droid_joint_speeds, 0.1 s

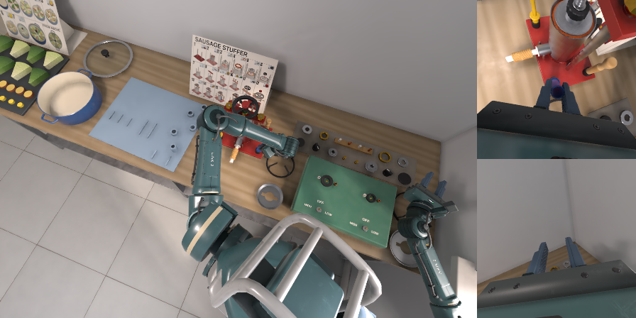R joints 72 60 -74 112 1 -55 82, 629 -282 332, 99 -6 -10, -6 -100 0, 35. L joints 105 38 -124 105 -105 88 -35, 468 287 129, 12 52 -85, 98 -22 1, 20. Torso joints 451. Base. Camera 48 126 1081, 29 20 -93, 61 -79 2

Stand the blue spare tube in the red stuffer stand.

[0.00, 0.00, 0.00, 0.00, 0.00, -0.01, 0.00, 0.68, 0.01, 0.32, 0.06, -0.02, 0.10, -0.25, -0.32, 1.00, 0.000, 0.000, 0.000, 0.00]
